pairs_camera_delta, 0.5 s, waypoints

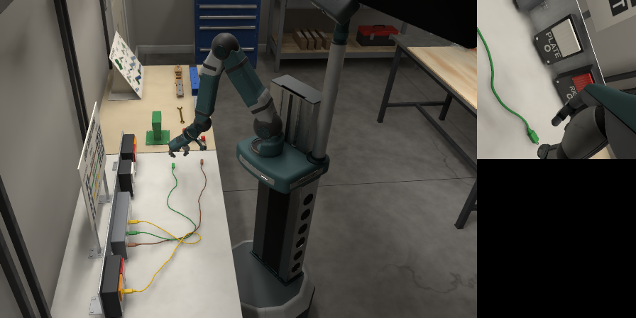R -266 -19 1948, -4 51 86, -99 11 -11, 19, tips 15 23 124, 16 71 125, 6 43 74. Base. Camera 1256, 4 -81 -59

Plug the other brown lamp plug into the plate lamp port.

position x=+63 y=-12 z=+97 rotation rx=-0.4 ry=+12.1 rz=+10.9 grip=+1 thumb thumb_x=+0 thumb_y=+1 thumb_z=+0 index index_x=+1 index_y=+0 index_z=+0 middle middle_x=+0 middle_y=+0 middle_z=+0 | base forward=+0 left=+0 turn_left=+0.0
